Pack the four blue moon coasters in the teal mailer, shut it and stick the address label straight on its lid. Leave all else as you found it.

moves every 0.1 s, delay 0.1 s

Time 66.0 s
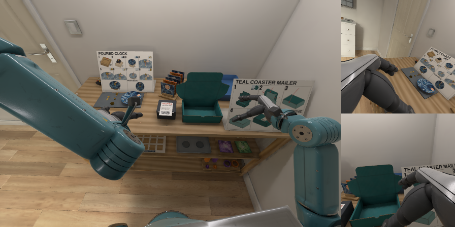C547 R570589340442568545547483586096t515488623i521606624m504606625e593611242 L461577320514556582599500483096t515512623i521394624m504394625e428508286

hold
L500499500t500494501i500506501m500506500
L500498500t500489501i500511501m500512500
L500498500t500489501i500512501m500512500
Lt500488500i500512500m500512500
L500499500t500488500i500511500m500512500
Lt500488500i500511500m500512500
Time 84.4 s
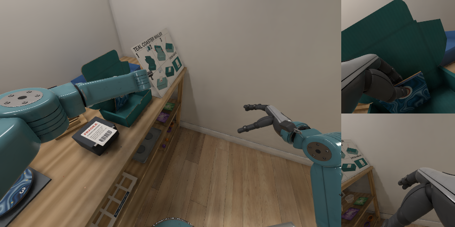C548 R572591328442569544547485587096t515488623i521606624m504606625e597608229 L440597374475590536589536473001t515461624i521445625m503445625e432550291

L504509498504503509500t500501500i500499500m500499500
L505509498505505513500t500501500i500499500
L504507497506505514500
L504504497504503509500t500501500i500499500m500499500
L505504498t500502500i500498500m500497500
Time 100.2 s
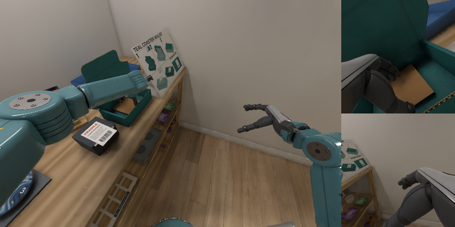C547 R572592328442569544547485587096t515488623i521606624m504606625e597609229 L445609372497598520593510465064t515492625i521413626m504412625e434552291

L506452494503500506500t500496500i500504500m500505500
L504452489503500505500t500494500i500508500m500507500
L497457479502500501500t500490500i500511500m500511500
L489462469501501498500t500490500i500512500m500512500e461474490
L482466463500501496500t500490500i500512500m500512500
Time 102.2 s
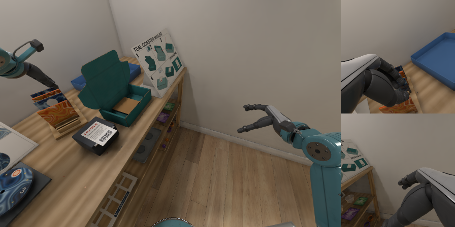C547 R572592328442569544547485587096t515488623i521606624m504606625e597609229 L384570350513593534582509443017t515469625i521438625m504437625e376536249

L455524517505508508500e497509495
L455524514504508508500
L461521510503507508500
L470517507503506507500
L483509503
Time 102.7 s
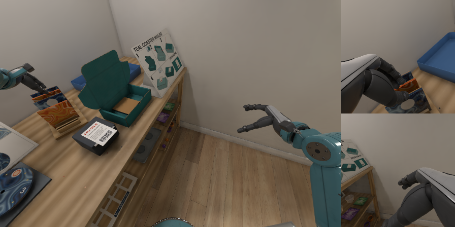C547 R572592328442569544547485587096t515488623i521606624m504606625e597609229 L364581356506593537572522434017t515469625i521438625m504437625e375539248

hold
hold
hold
hold
L500508501
L500515501
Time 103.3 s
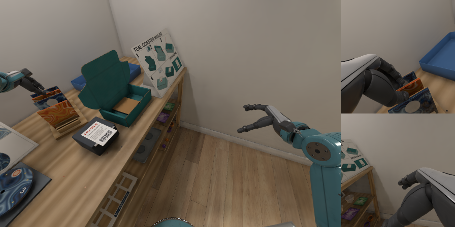C547 R572592329442569544547485587096t515488623i521606624m504606625e597609229 L361583356505592539571524434017t515469625i521438625m504437625e375541248

L500519501
L500519500
L501517500
L501515500t500496500i500502500m500502500
L500512500t500494500i500504500m500505500
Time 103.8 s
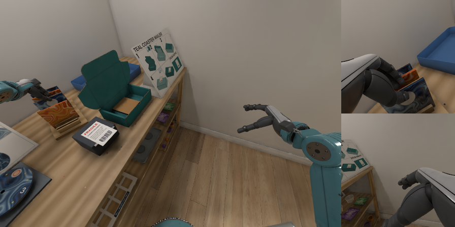C547 R572592328442569544547485587096t515488623i521606624m504606625e597609229 L361591356505592539571524434017t515469625i521438625m504437625e376544248

L500509500i500504500
L500505500t500495500i500505500m500505500
Lt500495500i500505500m500505500
Lt500497500i500505500m500505500
Li500501499m500500499
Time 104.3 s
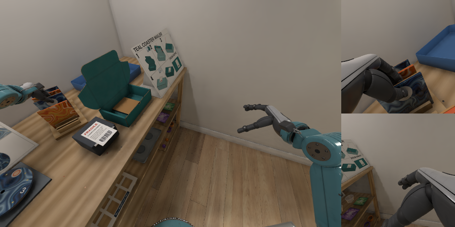C547 R572592328442569544547485587096t515488623i521606624m504606625e597609229 L361595356505592539571524434005t516463625i522443626m504444626e376546249

Lt501487495i499507497m500503498
Lt502477490i499513494m500506496
Lt503471486i498519492m500509496
Lt503473487
Lm501510496
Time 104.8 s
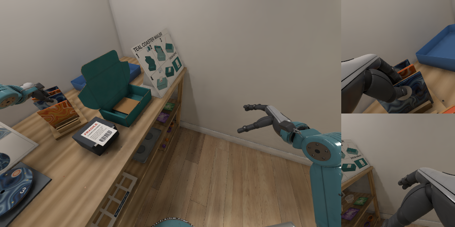C547 R572592328442569544547485587096t515488623i521606624m504606625e597609229 L361595356505592538571524434001t515460624i519443625m503444625e376546249

L499496500i502519491m501510495
L499488500
L500475500e498488498
L501463500e498484497
L501453500t501474488i497518492e499483498
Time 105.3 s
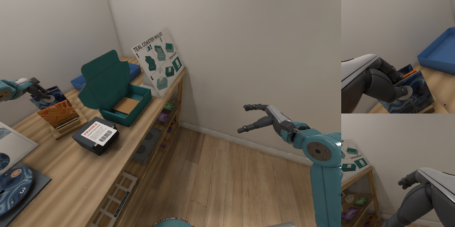C548 R572591328442569544547485587096t515488623i521606624m504606625e597608229 L361585356505592539571524434001t517461624i523445625m503445625e375541248

L500447500e500483499
L503446497e500483498
L508450493499500499500e500482498
L516457485497500497500t501473487m501506497
L526465476495499494500
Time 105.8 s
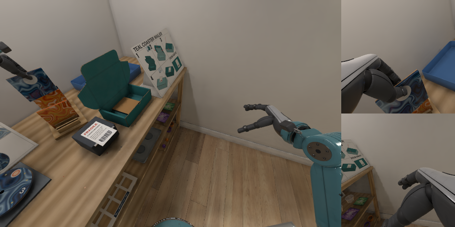C548 R572591328442569544547485587096t515488623i521606624m504606625e597609229 L364562354506592538571523433000t516460624i517444625m503447624e375534247

L533470471494499493500
L537472471494499493500
L539473472494498493500i503519492
L541474474493498493500
L544476478493497494500
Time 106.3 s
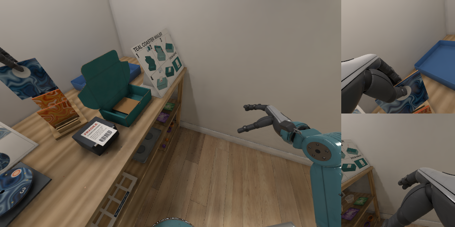C547 R572591328442569544547485587096t515488623i521606624m504606625e597609229 L382546340516594529575508434001t516461624i521444625m503445625e374528242

L548480483494497496500t501473488i497516493m501509496e510481513
L552486491495496498500e513481518
L554493500497495501500e519481527
L554503510499494505500e524486535
L551513518502493508500i502517492e529489539
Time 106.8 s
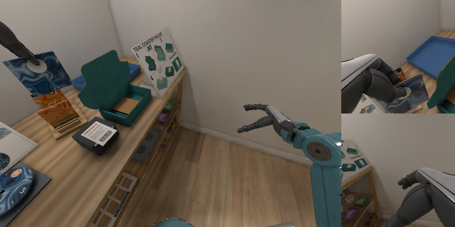C547 R572591328442569544547484587096t515488623i521606624m504606625e597609230 L411540336515596524580502441001t513461624i518445625m504444625e382519254

L547520525504493510500e533492540
L542525528506494512500e537496540
L540528529508494513500t503473487i497514494m501510495
L538531529508494514500
L537532529509494514500
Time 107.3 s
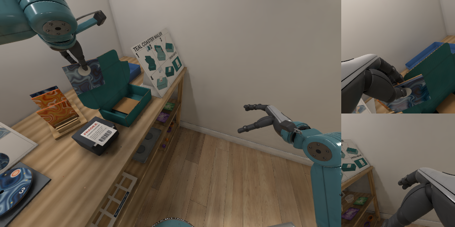C548 R572591328442569544547485587096t515488623i521606624m504606625e597608229 L430551349494594533584523451001t513461624i521446625m504444625e397516270

L536534528510494515500t504473488i499516493
L535535527510494515500
L535535526510494515500e561524526
L532531523510495514500e558526519
L526525518509497512500e549525512
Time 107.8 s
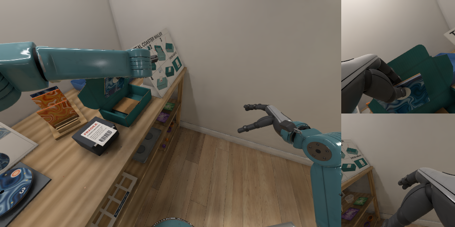C547 R572591328442569544547485587096t515488623i521606624m504606625e597609229 L449570366463580546578554468001t513461624i518445625m504444625e431529291

L517518512506498508500t506473487i502517492e534519506
L507508506
hold
L499500500500500500500i496514494
hold
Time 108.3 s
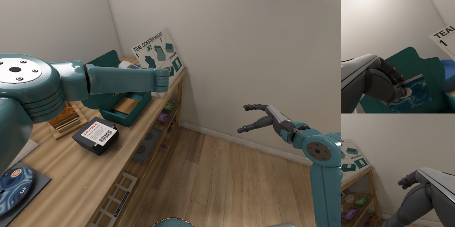C547 R572591328442569544547485587096t515488623i521606624m504606625e597609229 L453574369456575550574561472001t514461624i525447624m505444625e440534292

hold
L490508503501498497500i499517493m500511495
L480517508501495494500
L473527512501493493500
L472531512502493493500
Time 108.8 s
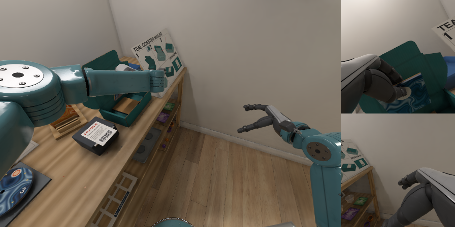C547 R572591328442569544547485587096t515488623i521606624m504606625e597609229 L448579371458577548578557477001t514460624i522444626m504444625e439537292

L478533509502495495500
L486531506t505474488i498517492
L493525503e503512499
L497517501500501500500t504480492i498513494m501508496
L501509499499503502500t501493498i499504499m500503499
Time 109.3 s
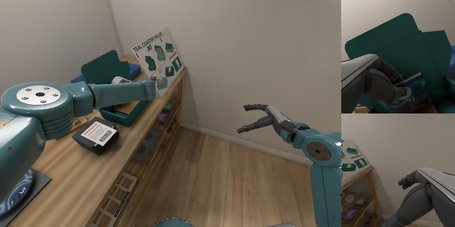C548 R572591328442569544547485587096t515488623i521606624m504606625e597609229 L439595375460578547583553482001t515461624i523445625m504444625e438547292

L503505498498505503500t499500500i500499500m500499500
L503503497497507504500t500501500i500498500m500498500
L502503497497507504500t500499499i499500500m500499500
L503504497496504501500t500499499i499500500
L504505498496501497500t500501499i500498500m500498500
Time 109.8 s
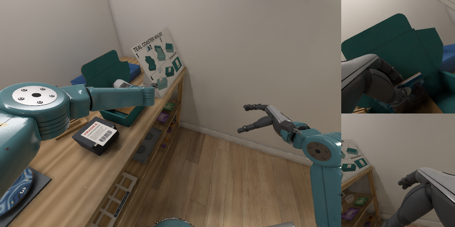C547 R572591328442569544547485587096t515488623i521606624m504606625e597609229 L441598373460579547578556471006t514463624i522443626m504442626e435548292

L504506499496499495500t500508500i500491500m500492500
L504506499496499494500t501504500i500496500m500497500
L504507499496499494500t501509500i500494500m500494500
L503507499495499494500i500499500m500498500
L502507500495499494500t501511500i500493500m500492500
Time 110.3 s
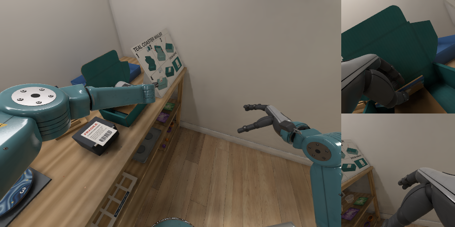C547 R572591328442569544547485587096t515488623i521606624m504606625e597609229 L443601373467585541583547469020t515471624i522436626m504436626e436548292

L502507500495499493500t501505500i499498500m500497500
L502508500495499493500t501509500i499493500m500493500
L501509500495499493500t501505500i500497500m500497500
L501509500495500492500t500509499i500492500m500492500
L501508500495500492500t500504500i500497500m500497500
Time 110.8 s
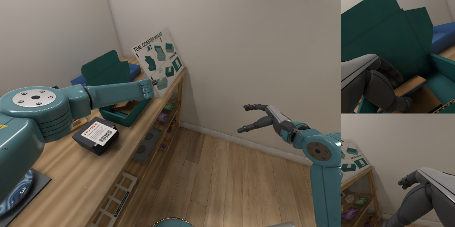C547 R572591328442569544547485587096t515488623i521606624m504606625e597609229 L444606372478592533588533467039t516483624i521429626m504429626e436549292

L500508500495499493500t500507499i500492500m500493500
L500509500495499494500t500503500i500496500m500497500
L500509500496500495500t500507499i500492499m500492499
L499508501496500495500t500503500i500496500m500496500
L499507501497500495500t500506500i500494500m500494500
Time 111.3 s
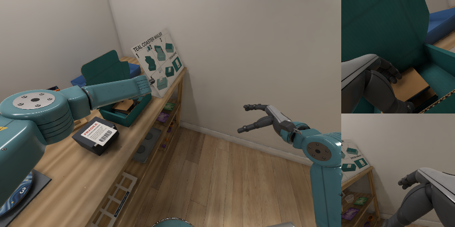C547 R572591328442569544547485587096t515488623i521606624m504606625e597609229 L445611372489596525592520465058t515492623i521420625m504420625e435551291

L500506500497500496500t500501501i500496500m500496500
L500504500497500496500i500495500m500495500
L500502500498500496500i500496500m500496500
L500502500499500497500i500497500m500497500
L500502500499500497500
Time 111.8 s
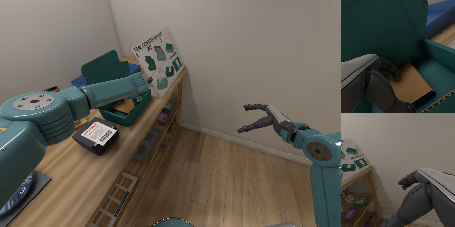C547 R572591328442569544547485587096t515488623i521606624m504606625e597609229 L445613372496598520593511465067t515494624i521413626m504413625e435552291

hold
Lt500501500
hold
hold
L501490499500500501500t500497500i500501500m500501500
L502478499t500491500i500504500m500503500e498485502
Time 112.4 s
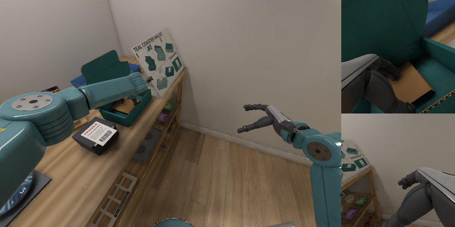C547 R572591328442569544547485587096t515488623i521606624m504606625e597609229 L445612372498598520593509465068t515495624i521412625m504412625e434552291

L505464498502500503500t500495500m500505500e497477502
L506456496503500505500t500495500i500507500m500507500e496475502
L505452491504500506500t500496500i500505500e491474500
L502453485503500505500t500493500i500507500m500507500e484473497
L494458475502501501500t500489500i500510500m500510500e470473493
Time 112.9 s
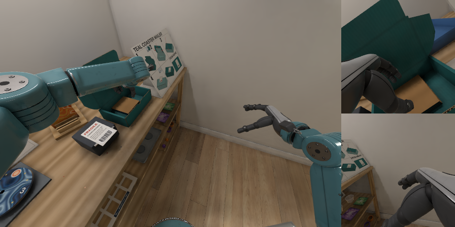C547 R572592328442569544547485587096t515488623i521606624m504606625e597609229 L447590368490596525592518465050t516485624i521420626m504420625e429539291

L486464465501501497500t500490500i500512500m500512500
L480467461500501494500t500490500i500513500m500512500
L477468460499501493500t500491500i500506500m500505500
L474468461499501493500t500497500i500506500m500506500
L470470463500501493500t500497500e454486469
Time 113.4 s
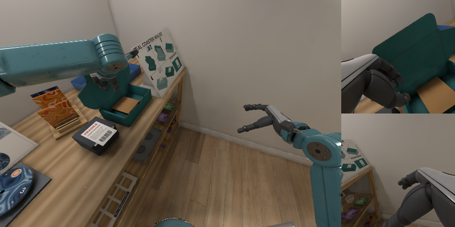C547 R572591328442569544547485587096t515488623i521606624m504606625e597609229 L439574351498596527592512463024t516472625i521434626m504434625e410530283

L464472468500502493500t500496499i500505499m500502499e455487464
L459474474501504493500t501487496i500509497m500504498
L452481485501505494500t500499500i500501500m500501500
L448489496502505495500t500496499i500502499m500503500
L447498508502505497500t500493498i499504499m500503499
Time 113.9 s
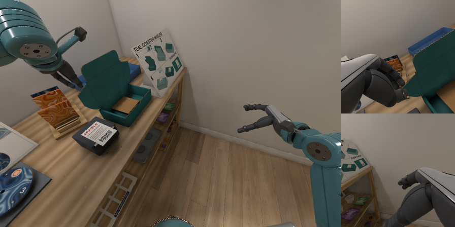C547 R572591328442569544547485587096t515488623i521606624m504606625e597609230 L419561338511595529591502458011t516466623i521441624m504438625e387526264

L448505517503506498500t499503501i500496501m500499500
L450510523503506500500e488508483
L452513526504505502500
L454515527504505503500
L454518528503506503500
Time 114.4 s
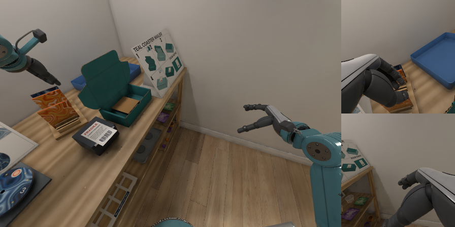C547 R572592328442569544547484587096t515488623i521606624m504606625e597609229 L393565348515593532586504449016t515468624i521437625m504438625e378531252

L454518528503506504500
L455519527504506505500
L455519526504506506500
L454519525504506506500
L454519524504506507500e510508517
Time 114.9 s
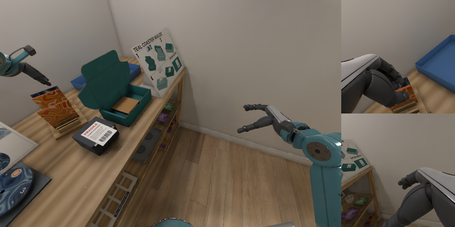C547 R572592328442569544547485587096t515488623i521606624m504606625e597609229 L368574361511593535579513440017t515469624i521437625m504438625e379537255

L454518521503506508500
L460515518503505507500
L469512513502504505500
L483507508502502503500
hold
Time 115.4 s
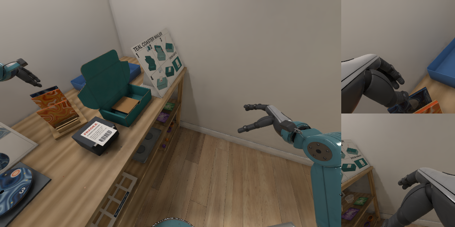C547 R572591328442569544547485587096t515488623i521606624m504606625e597609230 L347581369505592538571523433017t515469624i521437625m504438625e386542265

hold
hold
hold
hold
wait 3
L500508500
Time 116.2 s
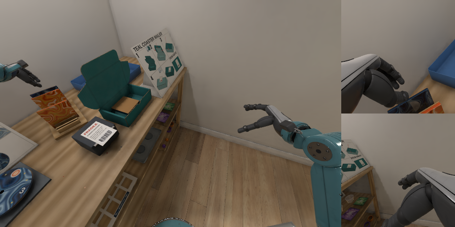C547 R572591328442569544547485587096t515488623i521606624m504606625e597608230 L347581370504592539571524434017t515469624i521437625m504438625e387542266

L500515500
L500520500
L500519500
L500517500
L500515500t500497500i500503500m500502500
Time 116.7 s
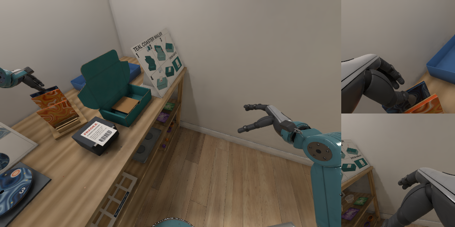C547 R572591328442569544547485587096t515488623i521606624m504606625e597608230 L347589370505592539571524434017t515469624i521437625m504438625e388547267

L500512500t500495500i500505500m500504500
L500509500i500506500
Lt500496500i500506500m500504500
L500502500t500496500i500506499m500504500
Lt501500500m500504500
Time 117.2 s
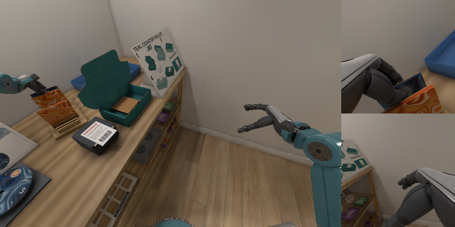C547 R572591328442569544547485587096t515488623i521606624m504606625e597608230 L347594370504592539571524434007t515464624i521443626m504442625e389549268

Lt500501500i500501500m500504501
Lm500504501
Lt500498500i500501500m501500500
Lt501487496i499508497m500502498
Lt502477491i499514494m500506496
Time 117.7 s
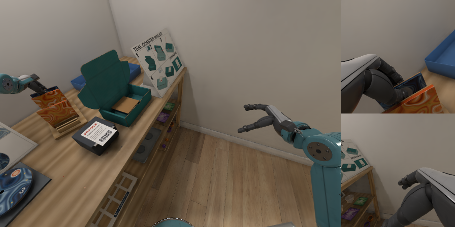C547 R572591328442569544547485587096t515488623i521606624m504606625e597608230 L347594370504592539571524434005t515465625i521445626m504446626e389549268

Lt503471487i498519491m500509495
L500496500t503473488m501509495
L500487500i496519491m501510495
L500474501m501508496
L500461500t500472487
